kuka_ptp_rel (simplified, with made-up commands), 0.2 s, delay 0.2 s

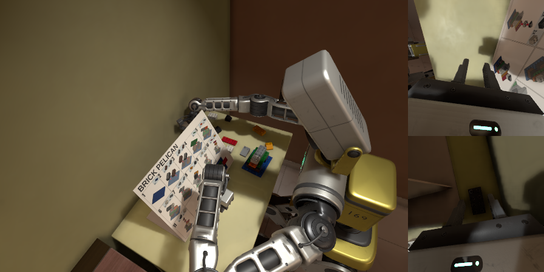R joints 82 9 -79 33 -74 76 -68, 619 -49 27, 2 50 -87, 100 -4 0, 51. L joints 109 58 -101 130 -79 88 -26, 330 200 98, 0 0 -100, 99 -10 0, 33. Torso joints 246. Base. Camera 150 495 851, 38 -56 -73, -87 -49 -8

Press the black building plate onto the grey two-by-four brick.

R: PTP_REL {A1 -0.14, A2 0.06, A3 0.00, A4 -0.01, A5 -0.01, A6 -0.09, A7 -0.12}
